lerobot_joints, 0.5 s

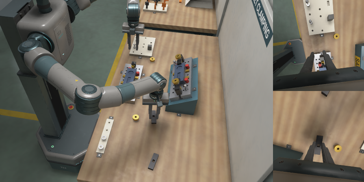R joints 93 38 -104 86 -87 78 -52, 678 -260 894, 0 0 -100, -99 -16 0, 26. L joints 109 45 -108 127 -82 78 -11, 482 200 988, 0 -1 -100, 100 0 0, 37. Torso joints 699. Base. Camera 720 -1077 1936, -11 68 -72, 98 17 1
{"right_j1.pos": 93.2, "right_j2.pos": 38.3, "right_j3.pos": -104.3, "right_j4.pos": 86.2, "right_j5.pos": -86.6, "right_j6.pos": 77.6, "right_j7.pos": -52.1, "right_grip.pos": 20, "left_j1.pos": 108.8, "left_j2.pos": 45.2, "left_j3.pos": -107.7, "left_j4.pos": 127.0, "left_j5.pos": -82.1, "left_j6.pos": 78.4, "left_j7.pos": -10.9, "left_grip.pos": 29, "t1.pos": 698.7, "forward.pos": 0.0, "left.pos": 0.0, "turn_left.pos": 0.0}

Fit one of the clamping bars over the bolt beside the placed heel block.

{"right_j1.pos": 98.5, "right_j2.pos": 37.0, "right_j3.pos": -102.5, "right_j4.pos": 90.2, "right_j5.pos": -83.1, "right_j6.pos": 82.5, "right_j7.pos": -47.4, "right_grip.pos": 0, "left_j1.pos": 113.8, "left_j2.pos": 65.6, "left_j3.pos": -109.8, "left_j4.pos": 130.6, "left_j5.pos": -81.6, "left_j6.pos": 85.3, "left_j7.pos": -27.0, "left_grip.pos": 29, "t1.pos": 698.9, "forward.pos": -0.2, "left.pos": 0.1, "turn_left.pos": 0.0}
